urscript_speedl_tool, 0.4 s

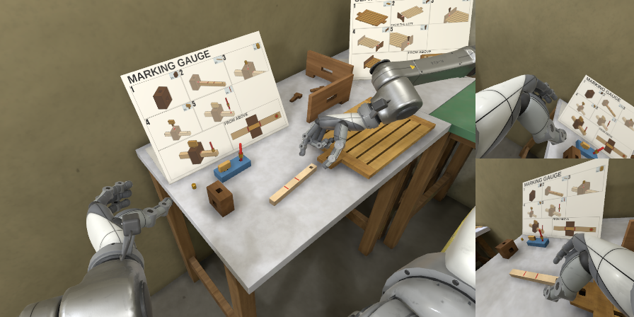R 155 525 574, -52 70 -49, -68 1 73, 34, tips 13 14 134, 16 83 136, 7 47 80, -11 43 71. L -191 388 345, 33 39 86, 93 2 -36, 68, tips 12 -11 134, 24 -94 136, 6 -97 135, -11 -97 131. Camera 584, -5 67 74, 100 8 0

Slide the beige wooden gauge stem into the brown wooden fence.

speedl(in_tool([-0.001, 0.001, 0.001, 0.00, 0.00, 0.00]), a=5) # right
rq_move(208) # right
set_thumb([0.001, 0.019, 0.000]) # right
set_index([0.002, -0.015, -0.001]) # right
set_middle([0.000, 0.000, 0.000]) # right
set_ring([0.000, 0.000, 0.000]) # right
speedl(in_tool([-0.064, 0.038, 0.194, -0.57, -0.18, 0.28]), a=5) # left
rq_move(75) # left
set_thumb([0.000, 0.007, -0.001]) # left
set_index([0.001, 0.002, -0.001]) # left
set_middle([0.000, 0.000, 0.000]) # left
set_ring([0.000, 0.003, 0.000]) # left
